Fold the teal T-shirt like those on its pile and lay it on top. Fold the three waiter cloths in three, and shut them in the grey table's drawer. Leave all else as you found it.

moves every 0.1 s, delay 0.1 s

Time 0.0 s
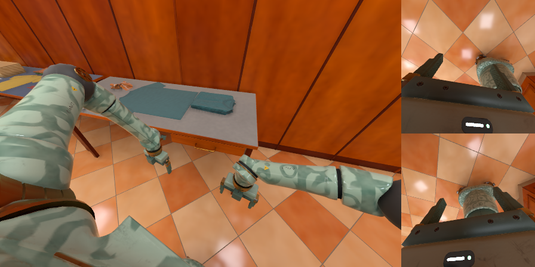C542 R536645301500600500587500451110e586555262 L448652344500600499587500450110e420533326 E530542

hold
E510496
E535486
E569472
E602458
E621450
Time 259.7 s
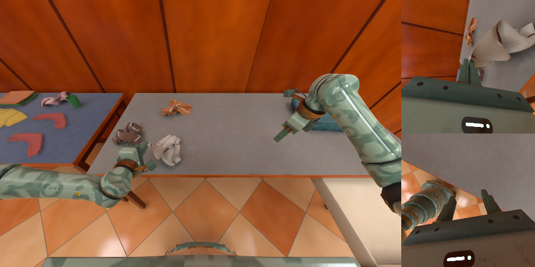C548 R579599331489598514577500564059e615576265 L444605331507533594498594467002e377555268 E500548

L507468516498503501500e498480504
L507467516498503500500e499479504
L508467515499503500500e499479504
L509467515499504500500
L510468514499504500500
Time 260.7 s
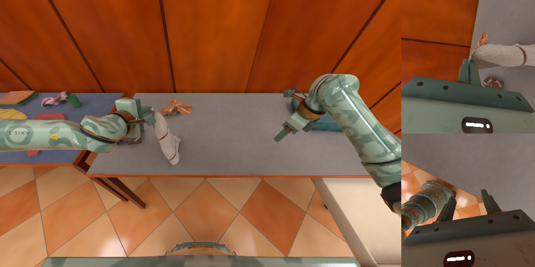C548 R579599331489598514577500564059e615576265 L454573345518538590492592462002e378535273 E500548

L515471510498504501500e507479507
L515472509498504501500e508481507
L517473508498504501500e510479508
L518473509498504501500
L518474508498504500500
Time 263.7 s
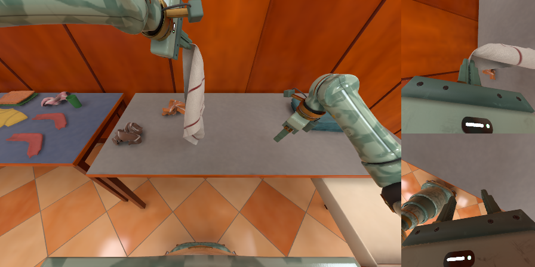C548 R579599331489598514577500564059e615576265 L491529359537550578479587455002e405503286 E500548

hold
hold
hold
hold
hold
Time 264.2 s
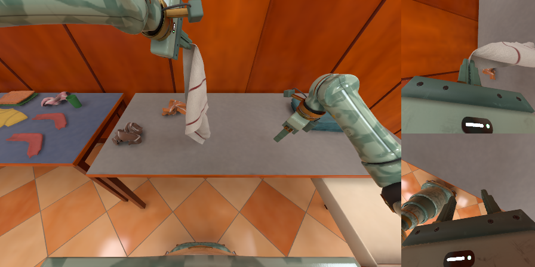C548 R579599331489598514577500564059e615576265 L491529359537550578479587455002e405503286 E500548

hold
hold
hold
hold
hold
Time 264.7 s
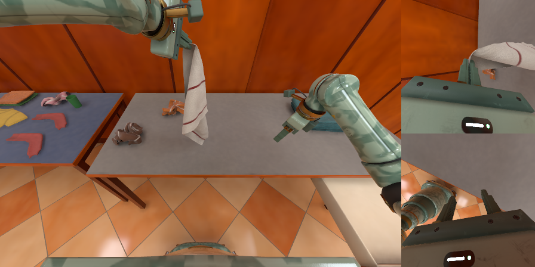C548 R579599331489598514577500564059e615576265 L491529359537550578479587455002e405503286 E500548

hold
hold
hold
hold
hold
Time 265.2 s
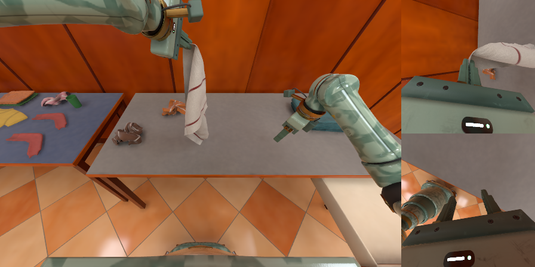C548 R579599331489598514577500564059e615576265 L491529359537550578479587455002e405503286 E500548

hold
hold
hold
hold
hold
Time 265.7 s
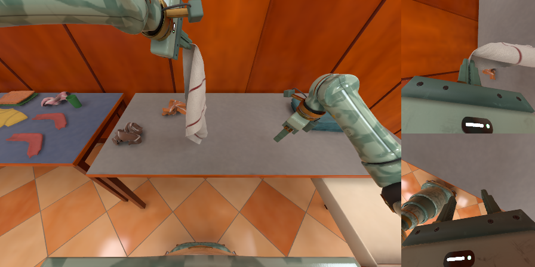C548 R579599331489598514577500564059e615576265 L491529359537550578479587455002e405503286 E500548

hold
hold
hold
hold
hold
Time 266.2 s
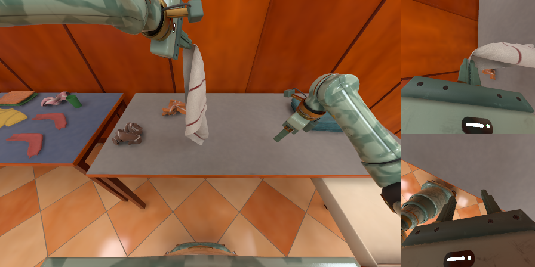C548 R579599331489598514577500564059e615576265 L491529359537550578479587455002e405503286 E500548

hold
hold
hold
hold
hold
